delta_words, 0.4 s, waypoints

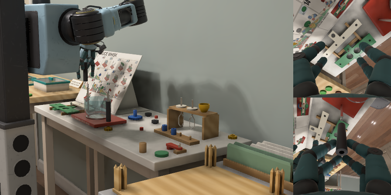R -285 198 1882, -30 94 15, -45 -1 -89, 15, tips 18 -16 131, 19 15 131, -19 8 129, -19 -8 128. L -288 260 2017, 1 100 0, -22 0 -98, 65, tips 18 41 131, 19 -41 131, -19 -41 131, -19 41 131. Base. Camera 430, 0 18 98, 100 0 0

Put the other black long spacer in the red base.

R right 8 down 5 near 5 tipaway 0 close 15t500505498i500492497r500499500 L right 0 tipaway 0 open 1t500500500i500500500m500500500r500501500 B500500500
